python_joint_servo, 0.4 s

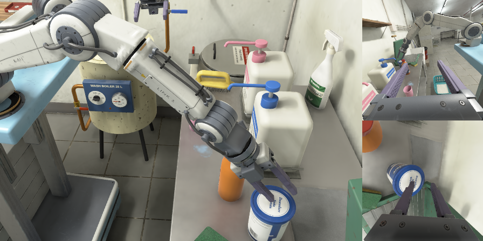R joints 9 58 69 24 14 60, 981 -270 156, 64 0 -77, 77 0 64, 44. L joints 47 36 118 54 101 16, 580 224 328, 17 -98 -7, -98 -17 -7, 80. Torso joints 748. Camera 834 -744 744, -12 75 -65, 99 16 0
right.servo_j([0.155, 1.021, 1.206, 0.416, 0.245, 1.048])
right.gripper.move(0.044)
left.servo_j([0.823, 0.637, 2.068, 0.941, 1.765, 0.275])
left.gripper.move(0.080)
torso.move(0.748)

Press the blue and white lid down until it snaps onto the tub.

right.servo_j([0.163, 0.845, 1.367, 0.410, 0.261, 1.049])
right.gripper.move(0.080)
left.servo_j([0.823, 0.638, 2.067, 0.941, 1.764, 0.275])
